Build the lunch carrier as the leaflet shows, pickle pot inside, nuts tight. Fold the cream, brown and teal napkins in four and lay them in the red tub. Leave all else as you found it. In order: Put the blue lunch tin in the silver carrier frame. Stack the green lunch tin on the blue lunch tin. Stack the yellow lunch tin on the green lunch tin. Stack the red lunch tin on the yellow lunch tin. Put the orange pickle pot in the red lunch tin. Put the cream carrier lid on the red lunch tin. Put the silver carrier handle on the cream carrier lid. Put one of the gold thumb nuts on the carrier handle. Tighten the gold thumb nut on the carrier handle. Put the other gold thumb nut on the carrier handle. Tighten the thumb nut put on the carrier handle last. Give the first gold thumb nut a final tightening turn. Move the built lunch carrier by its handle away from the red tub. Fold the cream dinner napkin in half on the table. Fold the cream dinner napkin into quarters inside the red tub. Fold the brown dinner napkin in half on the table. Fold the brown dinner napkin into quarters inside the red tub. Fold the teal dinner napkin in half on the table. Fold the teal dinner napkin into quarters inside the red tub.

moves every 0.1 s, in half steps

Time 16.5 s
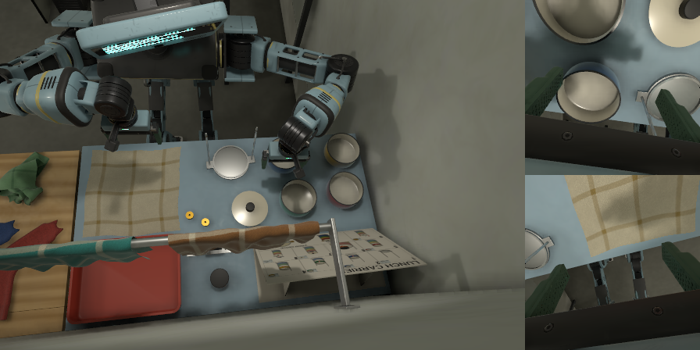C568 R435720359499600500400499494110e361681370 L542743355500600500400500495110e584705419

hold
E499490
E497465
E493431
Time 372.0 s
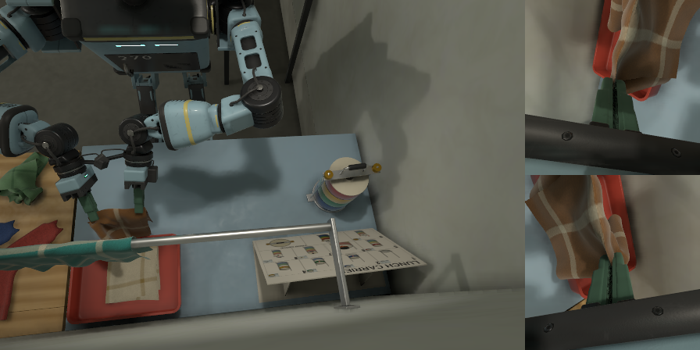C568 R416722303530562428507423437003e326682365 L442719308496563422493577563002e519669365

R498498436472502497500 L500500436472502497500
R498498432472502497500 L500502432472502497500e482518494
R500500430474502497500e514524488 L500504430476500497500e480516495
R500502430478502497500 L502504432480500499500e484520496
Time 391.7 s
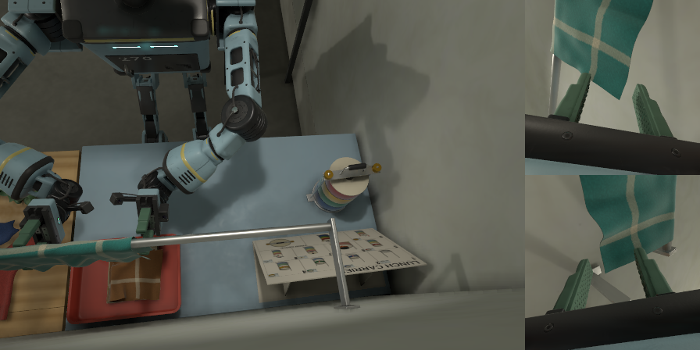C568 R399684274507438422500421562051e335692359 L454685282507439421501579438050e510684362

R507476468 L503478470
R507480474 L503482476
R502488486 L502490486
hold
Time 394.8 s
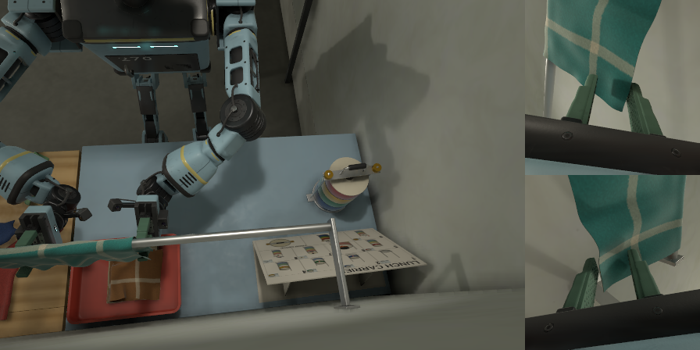C568 R400680269507438422499421562038e338691357 L455682278507439421500579439035e509683362

hold
R500504502
R498508508 L500498498
R498508510 L502496496
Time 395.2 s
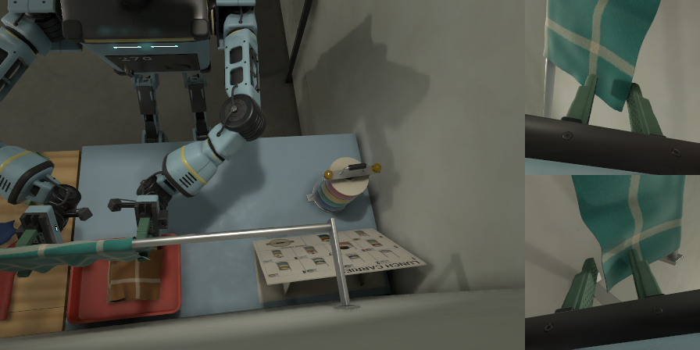C568 R400681270507438422499421562038e337691358 L455682278507439421500579439035e509683362

hold
hold
hold
hold
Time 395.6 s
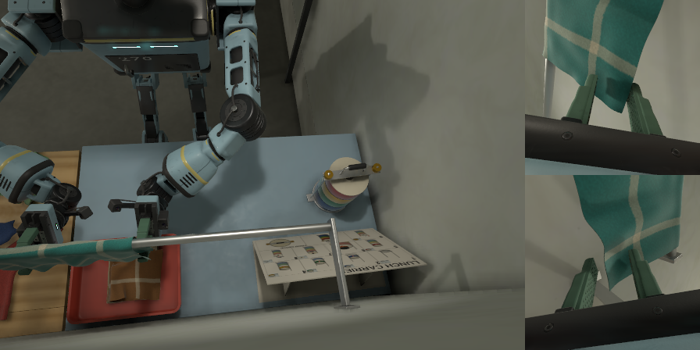C568 R400682271507438422499421562038e337692358 L455681278507439421500579439035e509683362

hold
R500500500500500500491 L500500500500500500492
L500504498
R500500500500500500492 L500506498500500500485
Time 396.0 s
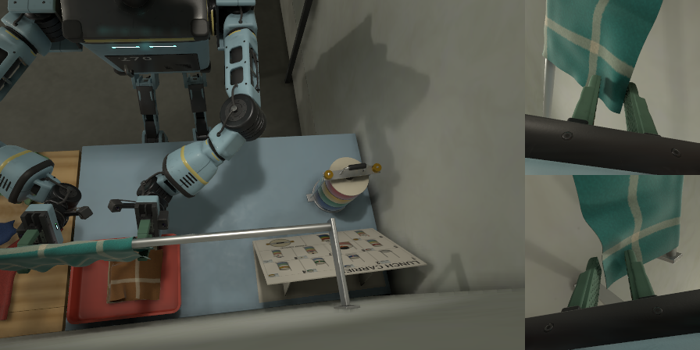C568 R400682271507438422499421562029e337692358 L455682277507439421500579439027e509683362

L498506500
R500500500500500500492 L498506500500500500491
L500506500500500500490
L500504502
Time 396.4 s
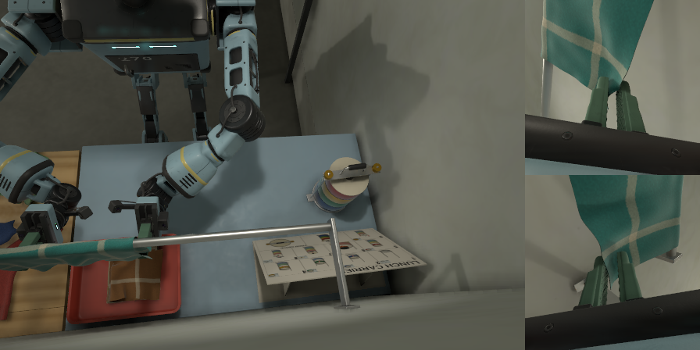C568 R400682271507438422499421562013e337692358 L455683277507439421500579439011e508684362

hold
hold
R500500500500500500493 L500500500500500500494
R500500500500500500493 L500500500500500500494
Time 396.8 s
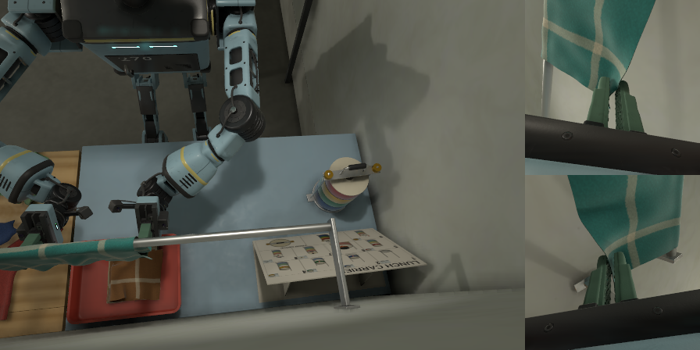C568 R400682271507438422499421562003e337692358 L455683278507439421500579439008e508684362

R500500500500500500495
hold
hold
hold
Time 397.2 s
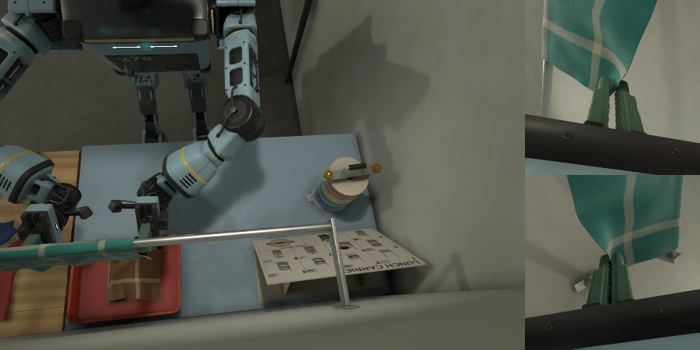C568 R400682271507438422499421562002e337692358 L455683278507439421500579439008e509684362

hold
hold
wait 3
R502502508506500500500 L502500508504498500500
R503504520512500498500e484488508 L504500518512498500500e518478500
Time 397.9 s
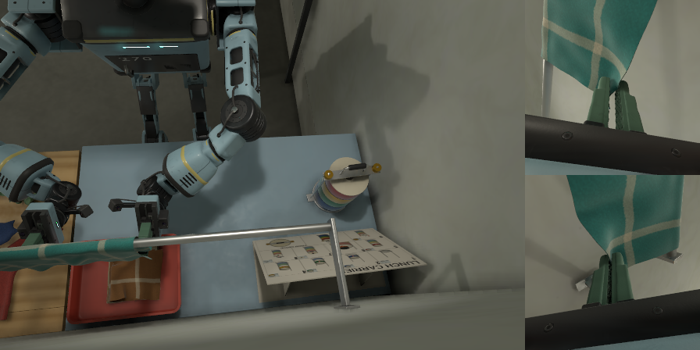C568 R400682272507441420499419559002e336692358 L455683279507441420501581441008e509684362

R505504532518498498500 L505500530518498500500
R507506540524496499500 L505500538524498499500
R507508546528496499500 L507500544528498499500
R509508550532496501500 L507500546530496499500
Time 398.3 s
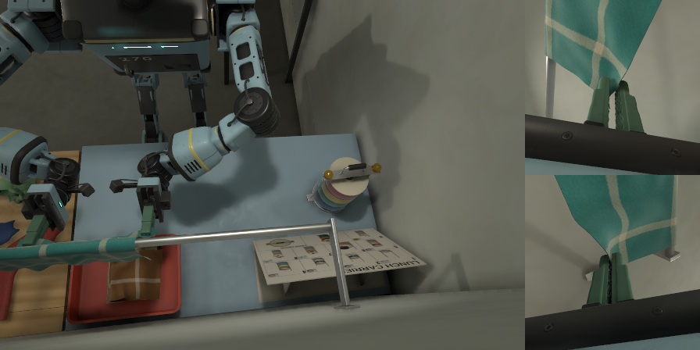C568 R401683280508454411498411546002e330689362 L456683286508455411502589455008e517677363

R511510550532496501500e471476519 L507502546532496501500e532470509
R511510546532496501500 L507504544532498501500e526470509
R509510542532498501500 L509506538532498501500
R509510538532500501500 L511508534532500501500
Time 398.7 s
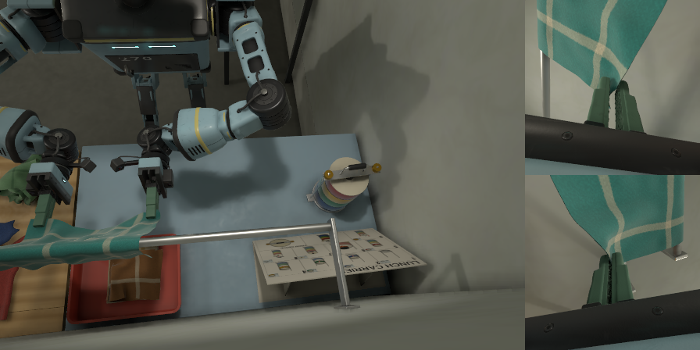C568 R403685291511480403498402520002e324684366 L458685297510481402502598481008e524672365

R511510534532500503500 L509508532532500503500
R511510530532500503500 L509510530532500503500
R509512530534500503500 L509510530532500503500
R509510532534502503500e504468498 L509508532532502503500e522480511
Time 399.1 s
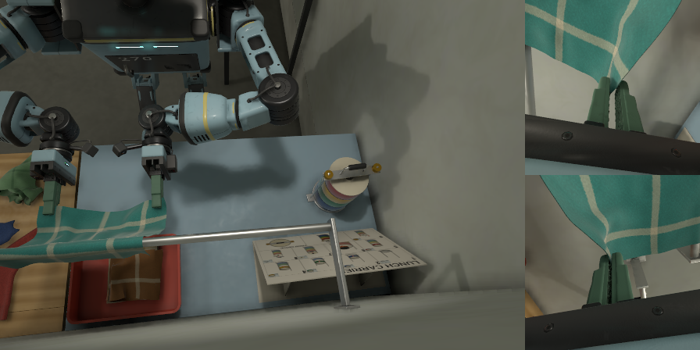C568 R405688298510505401500400495002e324679366 L460687304510505401500600505008e530669368

R509510534532502503500e508466496 L511508532532502503500e522482513
R511510534532500503500 L511508532532500503500e522484511
R511512534534500503500 L511512532532500503500e518486508
R509510534534500503500 L509510532532500503500
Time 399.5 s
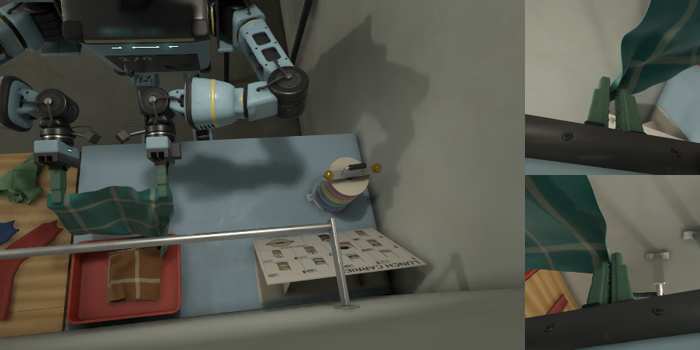C568 R407690306509529405503404471002e325673366 L463689311509529405498596529008e534665370

R511510538532500503500 L511508534532500503500
R511510540532500503500 L511508538532500503500
R513512542534502503500 L513512542532502503500
R513514544534502503500 L515514544532502503500
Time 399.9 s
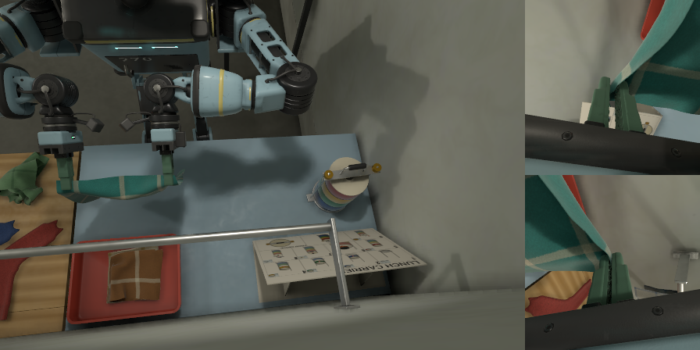C568 R409692315508551414505414449002e328668364 L465691320507551415496586551008e538663372

R513514548532500503500e516476492 L517514544532500503500e512500504
R515514550532500503500 L515514546532500503500
R515514550534500503500 L515514548532500503500
R513516550534500503500e512494492 L517516548532500503500e518490512
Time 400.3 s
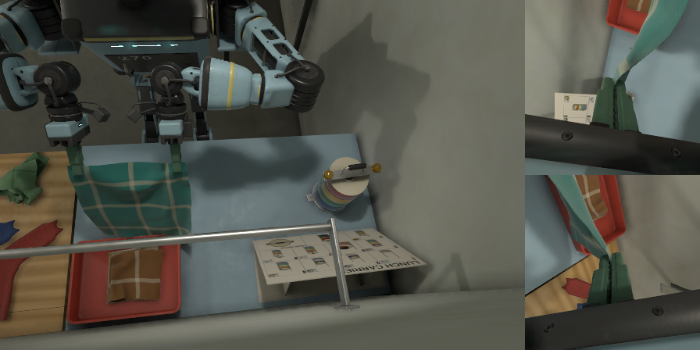C568 R412695326506571430506429430002e332664362 L469694331506571430494571570002e542664374

R513512552532500503500e518486492 L517512552532500503500
R512512556532502503500e520486491 L518510557532500501500
R510512560532502503500e518486492 L520512561532500501500
R508512564534500503500 L522512563534500503500
